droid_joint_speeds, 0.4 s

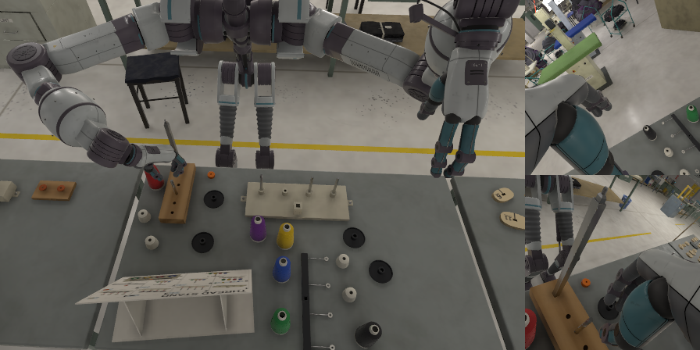R joints 112 63 -87 114 122 -76 -75, 547 -209 948, -1 1 -100, -52 86 1, 29, tips 22 33 153, 34 83 154, 9 83 154. L joints 118 52 -35 88 66 -110 20, 740 443 1369, 0 0 -100, -100 0 0, 119, tips 21 14 152, 30 -130 154, 6 -130 154. Torso joints 414. Base. Camera 1183 134 1850, -58 -2 -81, -5 100 0

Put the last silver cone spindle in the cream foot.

[-0.21, 0.06, -0.04, 0.05, -0.17, 0.15, -0.08, 0.75, 0.000, 0.000, 0.000, 0.000, 0.000, 0.000, 0.000, 0.000, 0.000, 0.00, 0.00, 0.00, 0.00, 0.00, 0.00, 0.00, 0.00, 0.000, 0.000, 0.000, 0.000, 0.000, 0.000, 0.000, 0.000, 0.000, 0.000, 0.000, 0.000, 0.000]
